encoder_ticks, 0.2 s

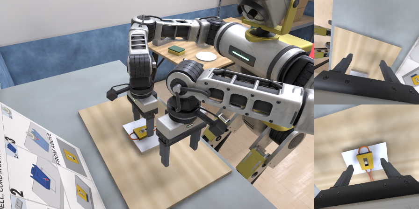R joints 98 13 -93 83 -82 90 -115, 463 -10 62, 0 0 -100, 7 -100 0, 80. L joints 114 43 -103 99 108 -90 154, 447 185 119, 0 0 -100, 99 15 0, 80. Torso joints 276. Base. Camera 667 510 555, -35 -72 -60, -90 44 -1
3164,2201,987,2989,1116,3067,737,80,3344,2532,871,3177,3272,1021,3795,80,276,0,0,2048

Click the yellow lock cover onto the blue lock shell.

3186,2261,1002,3020,1133,3095,711,80,3344,2532,871,3178,3271,1021,3795,80,276,0,0,2048
